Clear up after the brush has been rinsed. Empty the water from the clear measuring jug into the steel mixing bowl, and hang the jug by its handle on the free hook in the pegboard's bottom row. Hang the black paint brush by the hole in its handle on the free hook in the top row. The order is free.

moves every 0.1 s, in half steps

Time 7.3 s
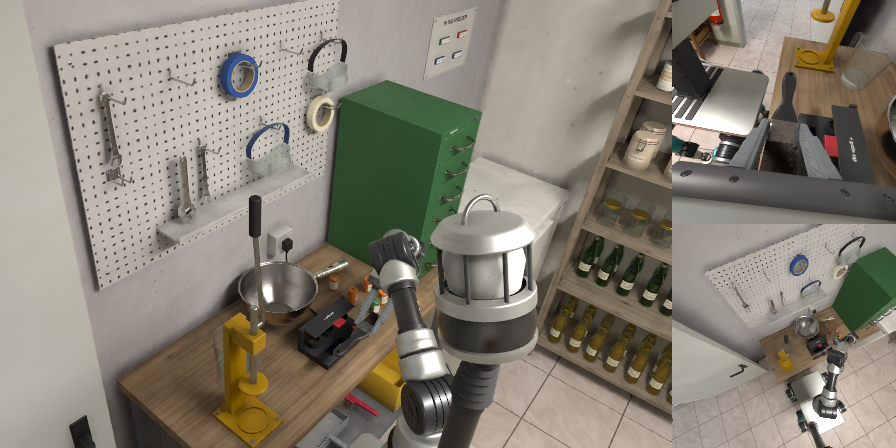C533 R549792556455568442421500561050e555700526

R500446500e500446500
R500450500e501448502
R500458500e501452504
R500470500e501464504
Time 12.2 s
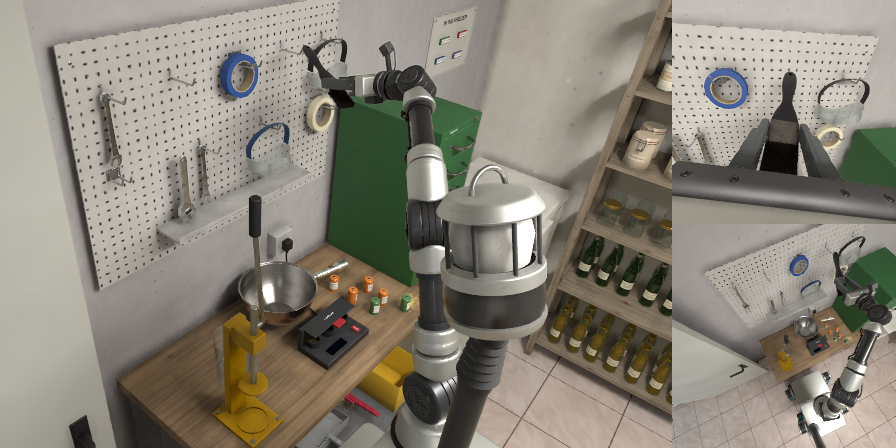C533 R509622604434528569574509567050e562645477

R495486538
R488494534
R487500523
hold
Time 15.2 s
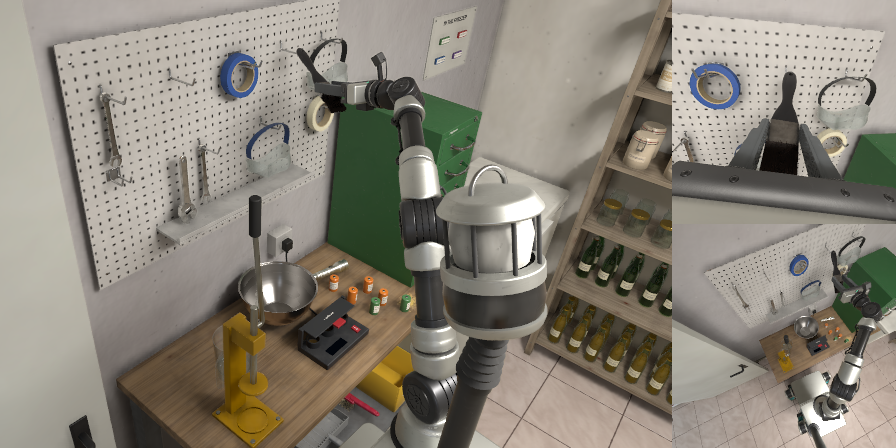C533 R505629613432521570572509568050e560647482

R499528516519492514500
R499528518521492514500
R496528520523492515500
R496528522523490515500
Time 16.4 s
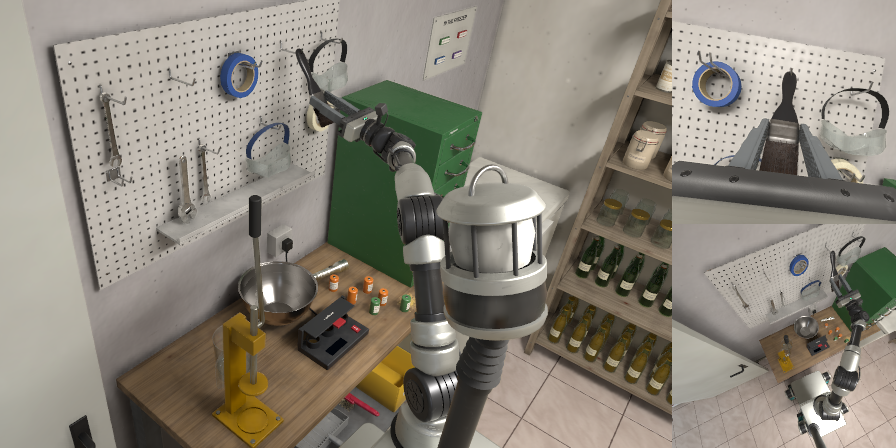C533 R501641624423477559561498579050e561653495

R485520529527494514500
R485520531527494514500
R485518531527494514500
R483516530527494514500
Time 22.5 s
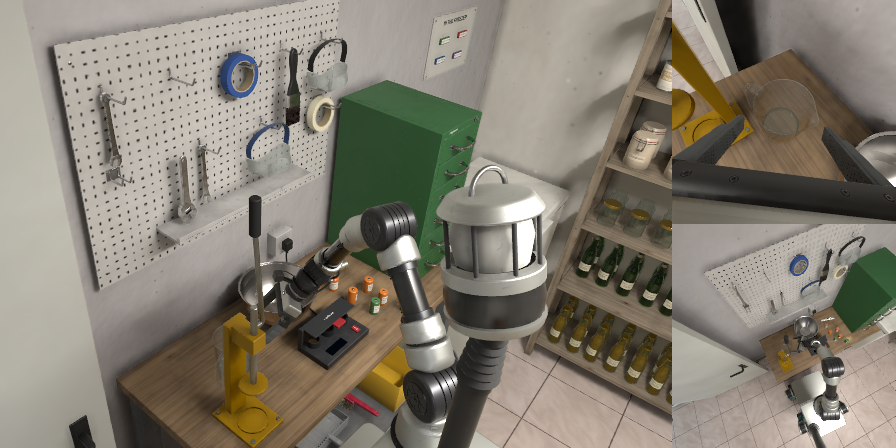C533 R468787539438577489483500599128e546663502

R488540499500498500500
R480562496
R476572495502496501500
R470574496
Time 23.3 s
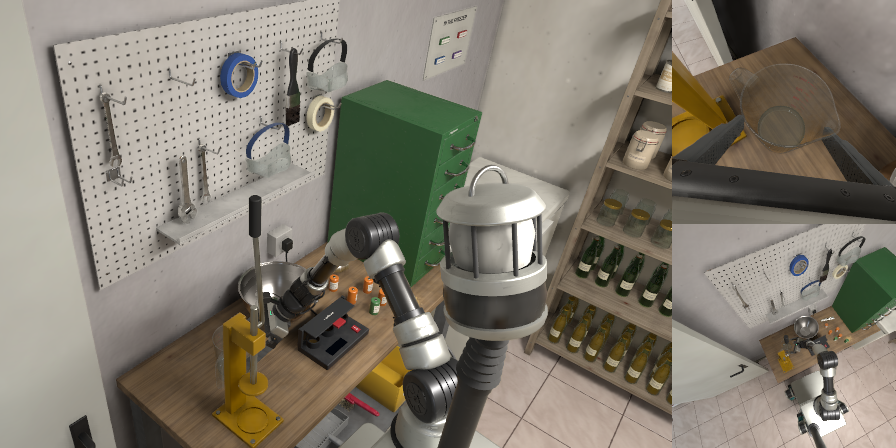C533 R458806537438577488481500598128e539677511

R460560493
R462556493
R467548493
R478532496
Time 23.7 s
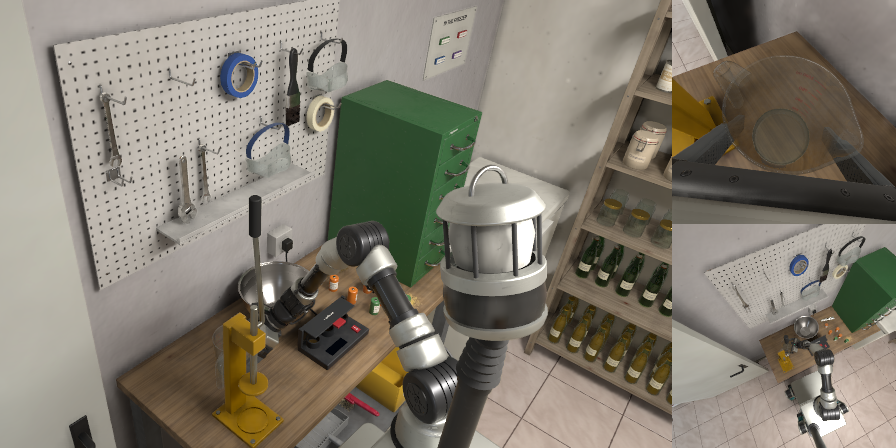C533 R453815536438577488481500598128e534685515

hold
hold
hold
hold
R500500500500500500496
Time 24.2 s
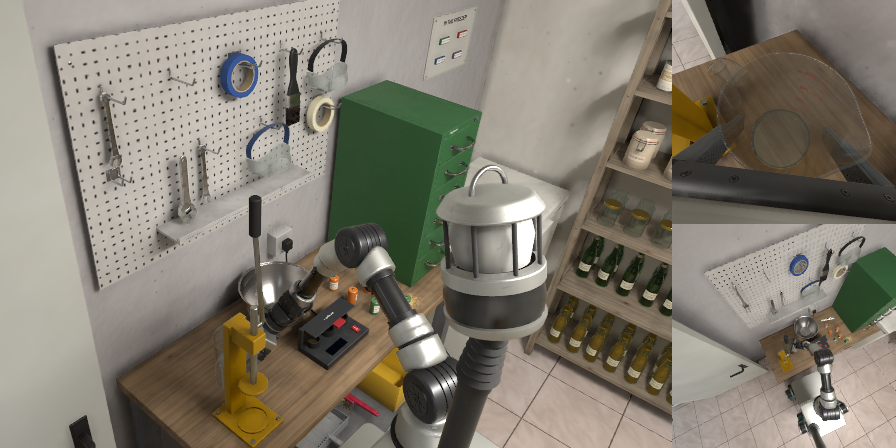C533 R452817536438577488481500598128e534687515

hold
R500500500500500500496
hold
R500500500500500500496
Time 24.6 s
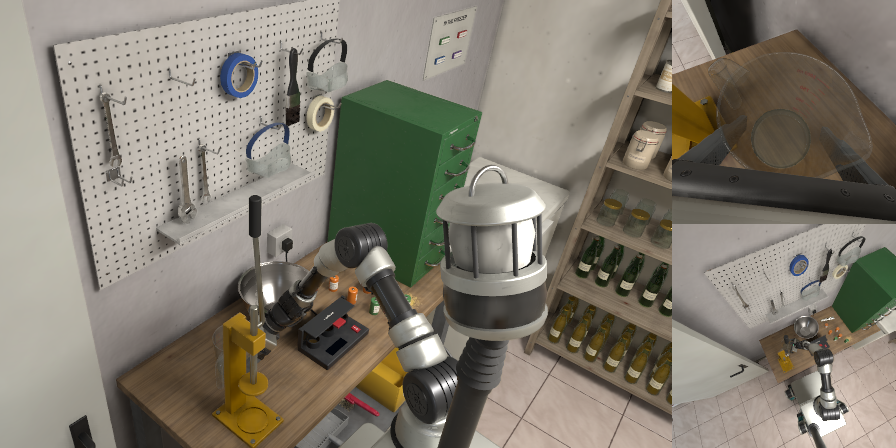C533 R452817536438577488481500598120e534687515

hold
R500500500500500500496
hold
hold
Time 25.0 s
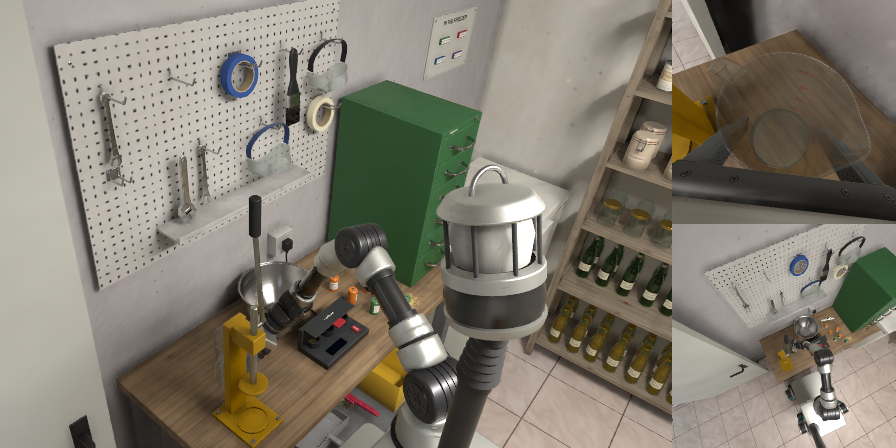C533 R452817536438577488481500598114e534687515

hold
R500500500500500500496
R500496500
R500492500
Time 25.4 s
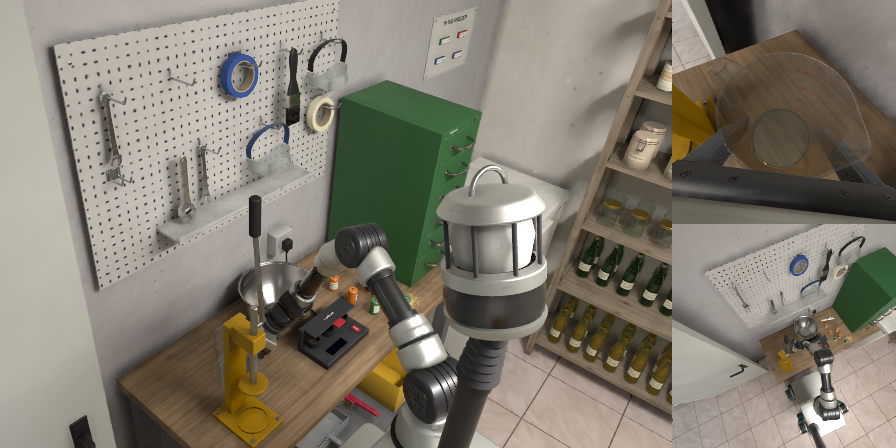C533 R452817536438577488481500598114e534687515

R500484500
R498472499
R500464500
R500458500
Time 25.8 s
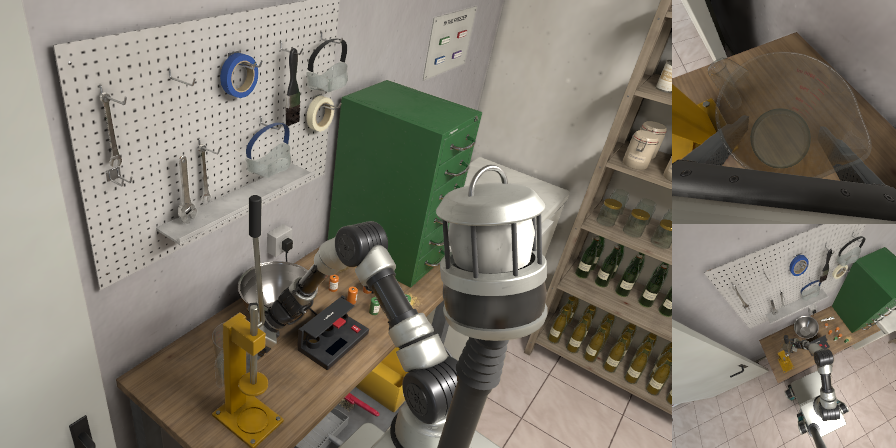C533 R452814536438577488481500598114e534685514

R502458501
R500462500
R500470500
R500480500
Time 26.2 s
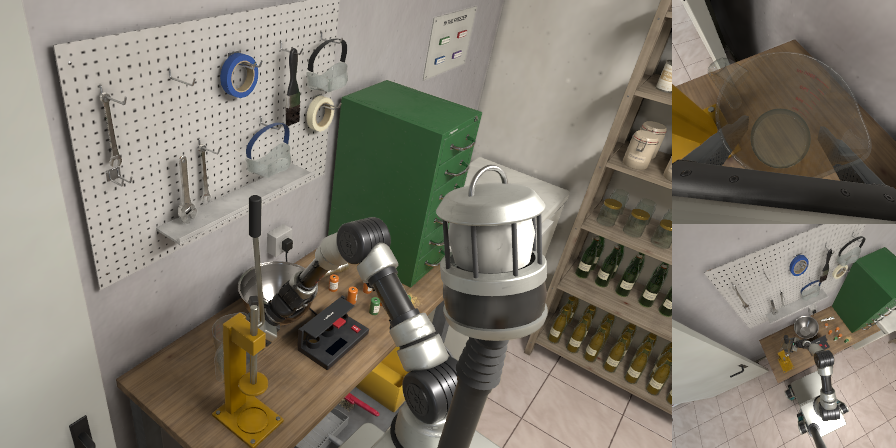C533 R452808536438578488481500598114e534680511

R500488500
hold
hold
hold
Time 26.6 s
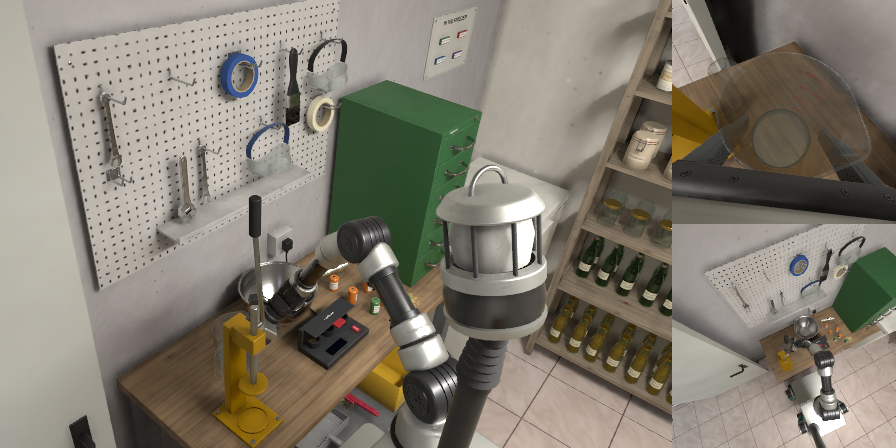C533 R452807536438578488481500598114e534680511

R500496500
R500494500
R502486501
R502478501499502502500
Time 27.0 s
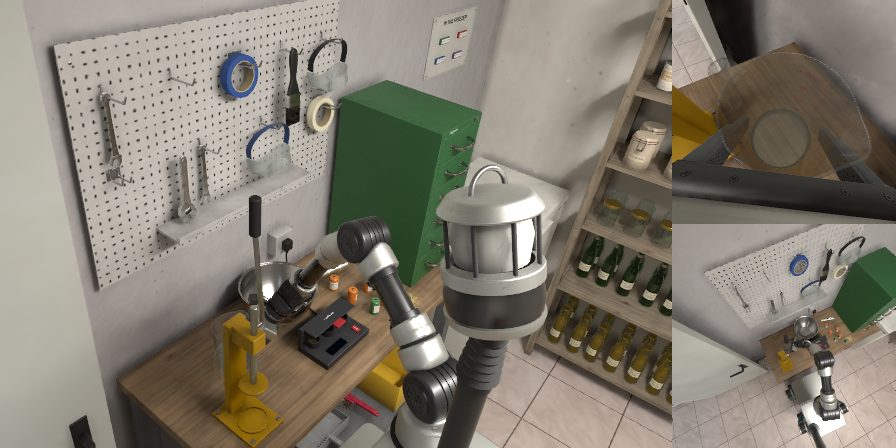C533 R452806536438577488481500598114e534679510

R502464501498502501500
R501452502495504503500
R500436506493506504500
R499428510490510505500
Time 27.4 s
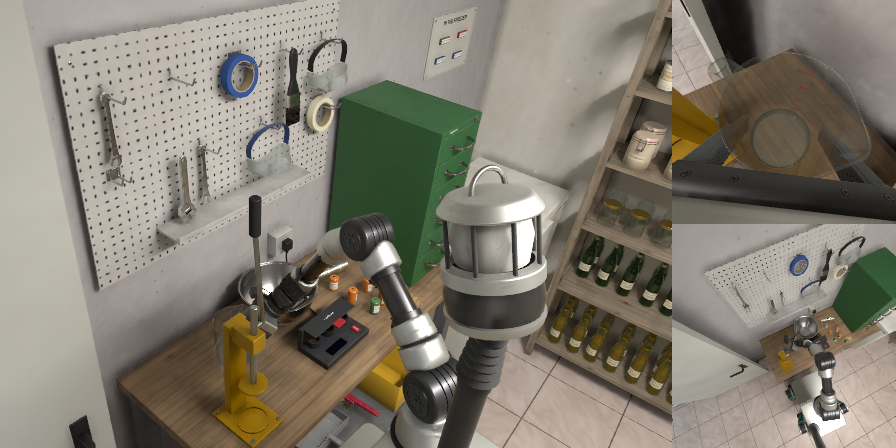C533 R452800536437577488483502599114e536675508

R497422518487514509500
R497422524483518510500
R497432532480520513500
R495440538477522514500
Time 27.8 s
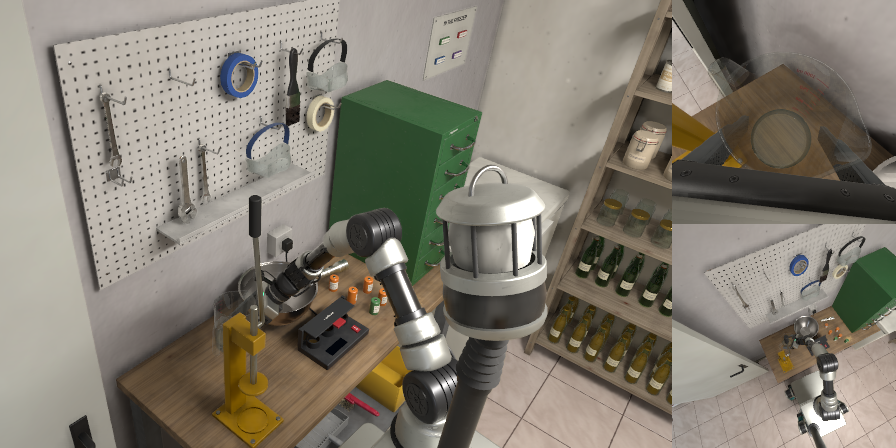C533 R451788540432572487492510599114e539670506

R496456544473524515500
R494466548470526516500
R494476550470526516500
R493478554470528516500
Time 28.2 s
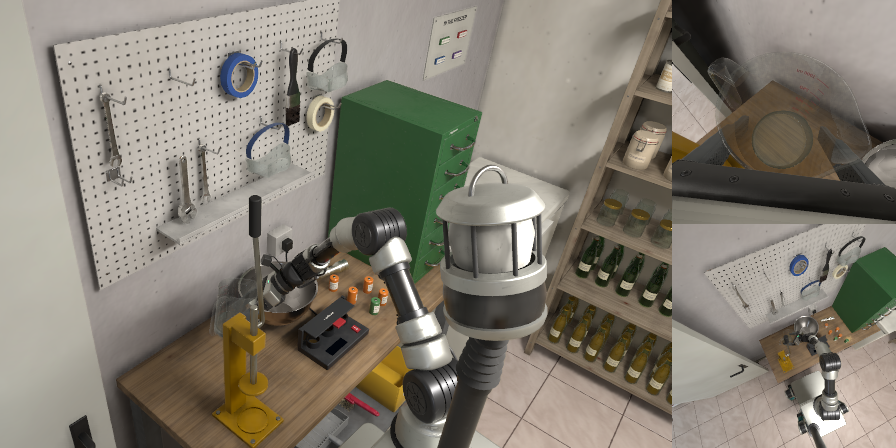C533 R451782546426566486502523597114e542672509

R493482554470528516500
R495484555470528516500
R495484555470526516500
R495484555468526518500
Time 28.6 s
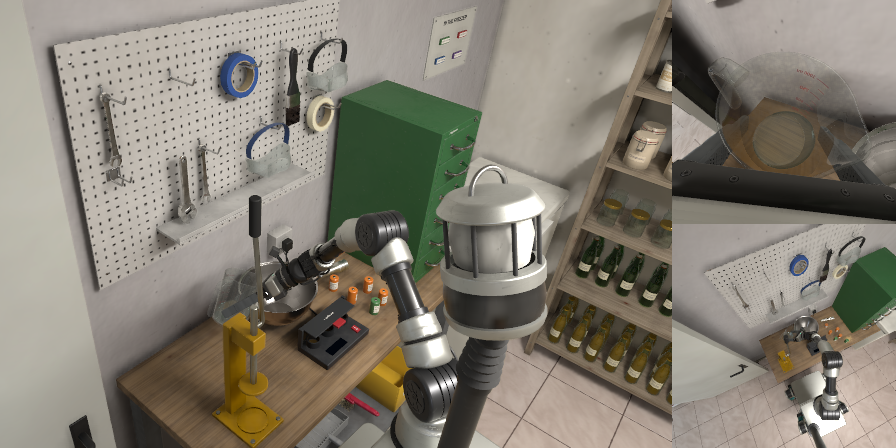C533 R449779555418556488515542590114e545677514

R495484555468526518500
R497484555468526518500
R498484551470524516500
R498484549470524518500
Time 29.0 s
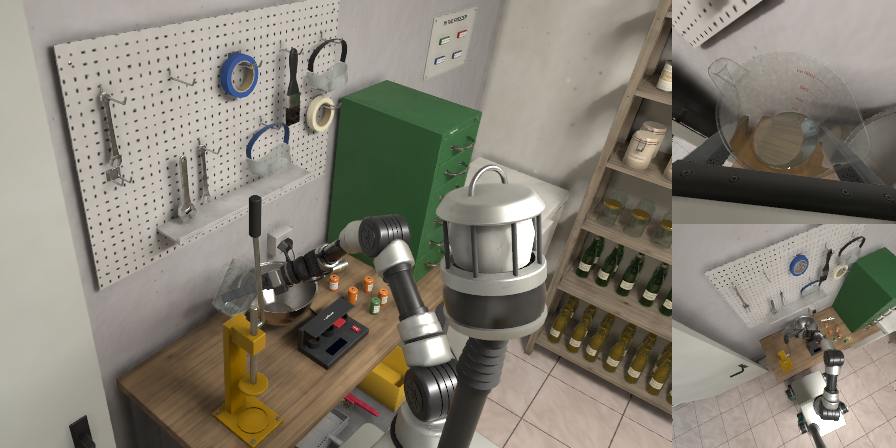C533 R448777564412546491522558578114e547682519

R500486544470520518500
R500486542471518521500
R505488535471514521500
R504488528473512521500
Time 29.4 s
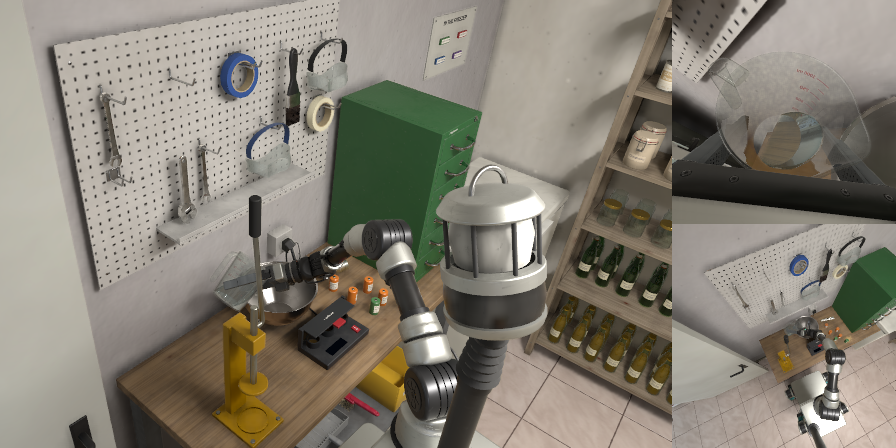C533 R448775570407536494523571566114e550688524

R508490523475508522500
R509490519477506522500
R510490517477504522500
R511490513479502523500
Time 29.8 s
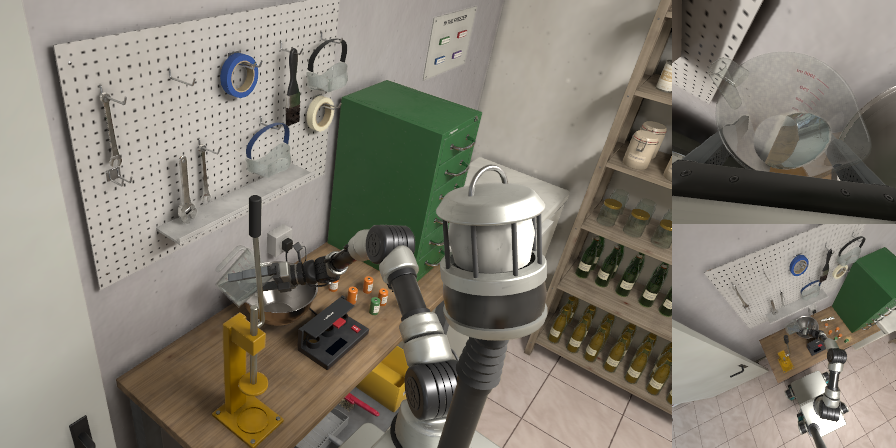C533 R449774575403523494516583553114e553695528

R511490512479500521500
R512490510481500522500
R510490509482500520500
R510490509484500518500
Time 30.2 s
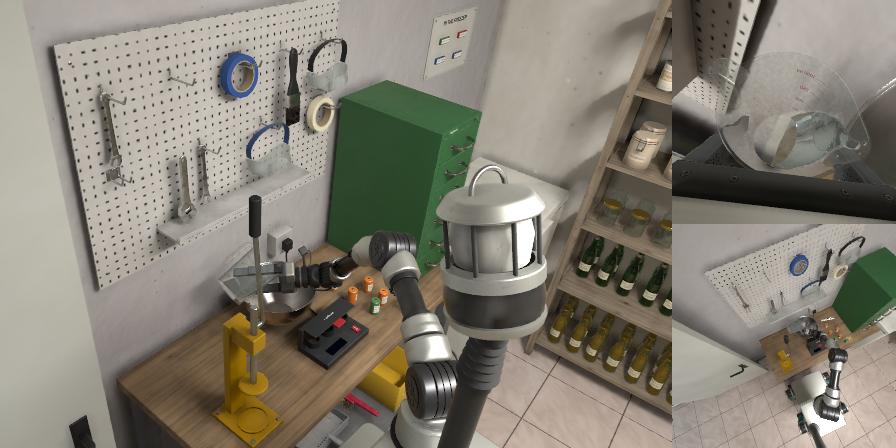C533 R451773576401511492506590543114e556702532

R510488509484500518500
R512488510485500516500
R512488510485500516500
R512486510485500516500
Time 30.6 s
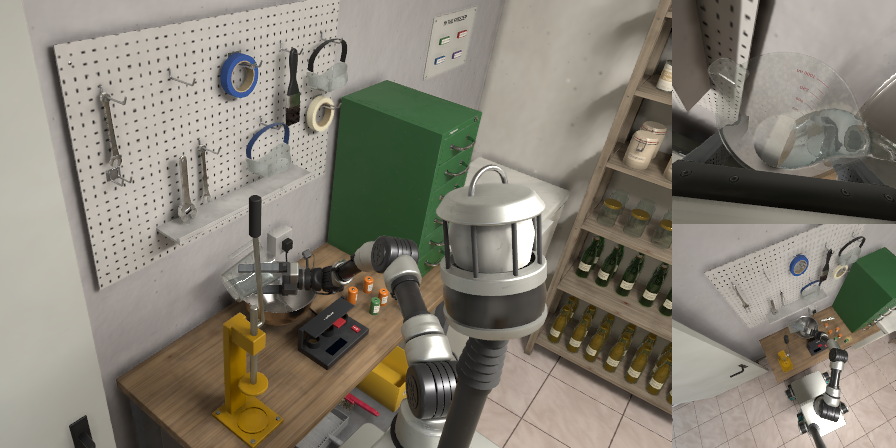C533 R453771578400501491497594535114e558707534

R511486512485500516500
R513484512485500516500
R513480512484500518500
R513478512484500518500
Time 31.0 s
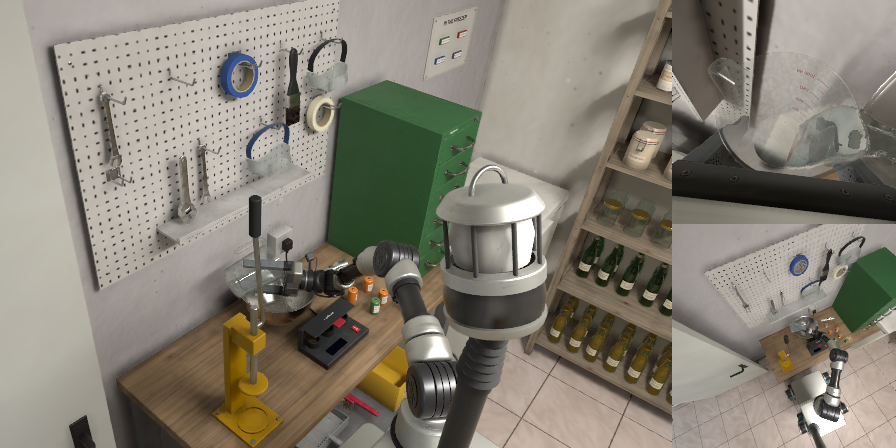C533 R455769580401491492489596526114e560712535

R515472513484500520500
R518468516482500520500
R520462518481500522500
R522460519479500521500
